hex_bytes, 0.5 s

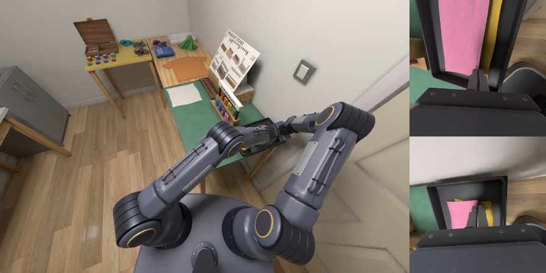R 447 727 516, 1 93 37, 34 34 -87, 2. L 254 727 439, -13 94 32, 34 34 -87, 2. Base. Head 5 55. Camera 758, 0 82 57, 100 0 0

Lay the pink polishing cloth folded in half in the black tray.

7FC80B806800800800DA080080780B800800800DBF800800800800800
